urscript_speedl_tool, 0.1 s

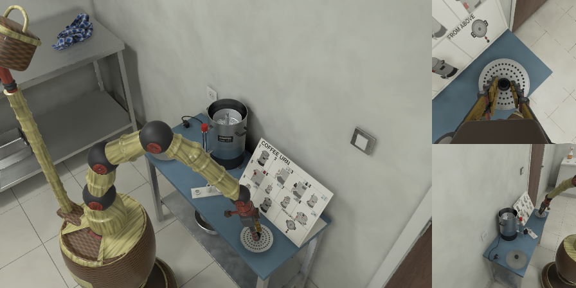R 171 1481 897, 29 96 -1, -4 0 -100, 31. Base. Camera 1557, 0 72 69, 100 0 0

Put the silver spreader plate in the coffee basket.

speedl(in_tool([0.051, -0.058, -0.220, 0.04, 0.02, -0.13]), a=5)
rq_move(255)
set_base([0.000, 0.000, 0.00])
